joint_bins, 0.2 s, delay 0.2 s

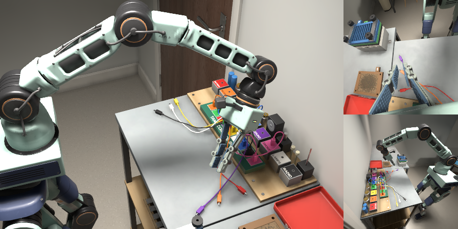R joints 7 54 -11 65 -16 85 -30, 514 -225 138, -47 -30 -83, -36 92 -13, 17. Torso joints 398. Base. Camera 159 -909 1009, 22 71 -67, 95 -30 0

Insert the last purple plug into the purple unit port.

126 154 127 106 119 144 117 31 128 128 128 128
